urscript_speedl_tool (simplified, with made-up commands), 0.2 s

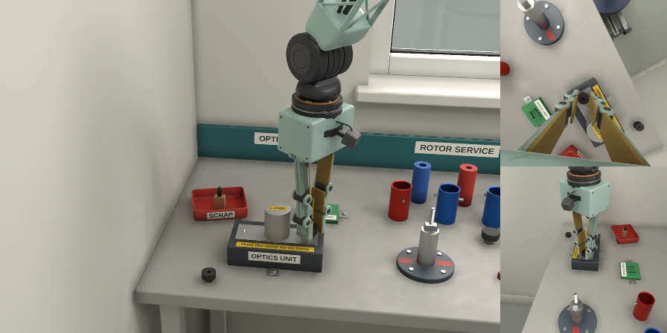R 117 666 1059, 0 100 0, -71 0 -70, 25. Base. Camera 745, 0 46 89, 100 0 0

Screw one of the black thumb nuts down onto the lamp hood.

speedl(in_tool([0.000, 0.000, 0.000, 0.00, 0.00, 1.42]), a=5)
rq_move(225)
set_base([0.000, 0.000, 0.00])
